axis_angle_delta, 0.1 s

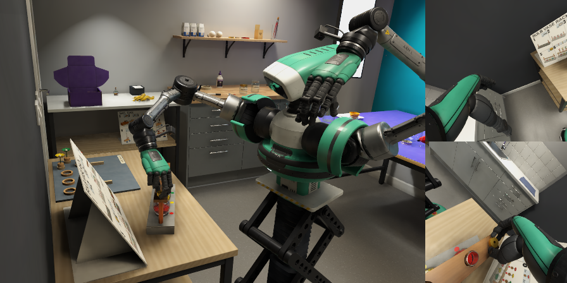R 510 -132 147, 1 0 -100, 0 100 0, 22, tips 16 29 124, 24 66 125, 6 65 126, -10 43 56, -22 42 51. L 370 304 485, 0 0 -100, -100 0 0, 96, tips 15 12 123, 21 -106 124, 4 -106 125, -13 -107 122, -28 -104 102. Base. Camera 1003 724 656, -60 -74 -32, -79 61 5

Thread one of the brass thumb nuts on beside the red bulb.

right position: 0.0 0.0 0.0; rotation: -0.02 0.01 1.00 19.5; gripper: 2.6; thumb: 0.0 -0.2 0.0; index: 0.0 0.3 0.0; middle: 0.0 0.2 0.0; ring: 0.0 0.0 -0.1; little: 0.1 -0.1 0.1
left position: 0.0 0.0 0.0
base: 0.0 0.0 0.0
